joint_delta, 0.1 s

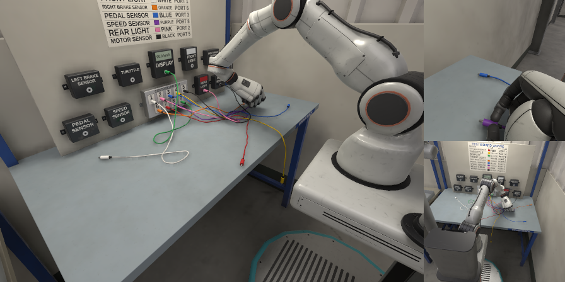R joints 14 52 73 -71 100 148, 604 -341 22, 11 -50 -86, -97 -23 0, 0, tips 24 50 154, 27 75 157, 10 63 90, -14 59 80, -31 60 72. Torso joints 487. Base. Camera 86 584 422, 57 -64 -52, -76 -65 -2

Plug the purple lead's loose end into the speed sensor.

R498439606512447545500t503520490i504480488m500501499r500501500l501500500 B500500500
